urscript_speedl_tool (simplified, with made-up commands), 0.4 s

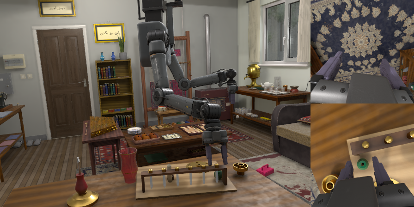R 220 412 935, 0 87 -48, -100 -1 -1, 49. L 561 345 1880, 0 100 0, -13 0 -99, 94. Base. Camera 1340, -1 17 99, 100 6 0

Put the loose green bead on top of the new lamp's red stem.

right: speedl(in_tool([-0.010, -0.007, 0.015, 0.02, 0.00, 0.00]), a=5)
right: rq_move(122)
left: speedl(in_tool([0.000, 0.000, 0.000, 0.00, 0.00, 0.00]), a=5)
left: rq_move(0)
set_base([0.000, 0.000, 0.000])
